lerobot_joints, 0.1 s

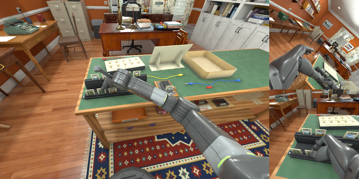R joints 69 12 -60 90 -147 69 -93, 579 89 64, 7 59 -80, 99 -15 -3, 0, tips 15 39 124, 17 53 126, 6 44 69, -10 40 61, -21 40 55. L joints 9 50 68 143 81 -86 97, 325 371 336, 71 -67 -20, -69 -73 0, 96, tips 15 12 123, 21 -106 124, 4 -106 125, -13 -107 122, -28 -104 102. Torso joints 192. Base. Head -10 37. Camera 128 -13 481, 69 -14 -71, -18 -98 3
{"right_j1.pos": 68.7, "right_j2.pos": 12.3, "right_j3.pos": -60.2, "right_j4.pos": 89.9, "right_j5.pos": -147.0, "right_j6.pos": 69.0, "right_j7.pos": -93.3, "right_grip.pos": 0, "right_thumb_x.pos": 15.2, "right_thumb_y.pos": 39.3, "right_thumb_z.pos": 124.4, "right_index_x.pos": 17.0, "right_index_y.pos": 52.6, "right_index_z.pos": 125.9, "right_middle_x.pos": 6.2, "right_middle_y.pos": 43.7, "right_middle_z.pos": 69.1, "right_ring_x.pos": -9.7, "right_ring_y.pos": 40.3, "right_ring_z.pos": 61.1, "right_little_x.pos": -20.7, "right_little_y.pos": 39.9, "right_little_z.pos": 55.0, "left_j1.pos": 9.0, "left_j2.pos": 50.4, "left_j3.pos": 68.1, "left_j4.pos": 143.3, "left_j5.pos": 80.7, "left_j6.pos": -86.1, "left_j7.pos": 96.9, "left_grip.pos": 100, "left_thumb_x.pos": 15.0, "left_thumb_y.pos": 12.0, "left_thumb_z.pos": 123.1, "left_index_x.pos": 21.1, "left_index_y.pos": -105.6, "left_index_z.pos": 124.2, "left_middle_x.pos": 4.0, "left_middle_y.pos": -106.2, "left_middle_z.pos": 125.3, "left_ring_x.pos": -12.6, "left_ring_y.pos": -106.9, "left_ring_z.pos": 121.5, "left_little_x.pos": -28.2, "left_little_y.pos": -104.4, "left_little_z.pos": 102.2, "t1.pos": 192.0, "forward.pos": 0.0, "left.pos": 0.0, "turn_left.pos": 0.0, "pan.pos": -10.3, "tilt.pos": 37.4}

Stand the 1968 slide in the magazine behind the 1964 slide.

{"right_j1.pos": 70.7, "right_j2.pos": 12.1, "right_j3.pos": -59.4, "right_j4.pos": 90.7, "right_j5.pos": -145.4, "right_j6.pos": 71.2, "right_j7.pos": -93.3, "right_grip.pos": 0, "right_thumb_x.pos": 16.1, "right_thumb_y.pos": 48.5, "right_thumb_z.pos": 121.5, "right_index_x.pos": 18.2, "right_index_y.pos": 44.1, "right_index_z.pos": 122.0, "right_middle_x.pos": 6.2, "right_middle_y.pos": 43.7, "right_middle_z.pos": 66.1, "right_ring_x.pos": -9.7, "right_ring_y.pos": 40.4, "right_ring_z.pos": 58.1, "right_little_x.pos": -20.7, "right_little_y.pos": 39.9, "right_little_z.pos": 53.0, "left_j1.pos": 9.0, "left_j2.pos": 50.4, "left_j3.pos": 68.1, "left_j4.pos": 143.3, "left_j5.pos": 80.7, "left_j6.pos": -86.1, "left_j7.pos": 96.9, "left_grip.pos": 100, "left_thumb_x.pos": 15.0, "left_thumb_y.pos": 11.9, "left_thumb_z.pos": 123.1, "left_index_x.pos": 21.1, "left_index_y.pos": -105.6, "left_index_z.pos": 124.2, "left_middle_x.pos": 4.0, "left_middle_y.pos": -106.2, "left_middle_z.pos": 125.3, "left_ring_x.pos": -12.6, "left_ring_y.pos": -106.9, "left_ring_z.pos": 121.5, "left_little_x.pos": -28.2, "left_little_y.pos": -104.3, "left_little_z.pos": 102.2, "t1.pos": 192.0, "forward.pos": 0.0, "left.pos": 0.0, "turn_left.pos": 0.0, "pan.pos": -10.3, "tilt.pos": 37.4}
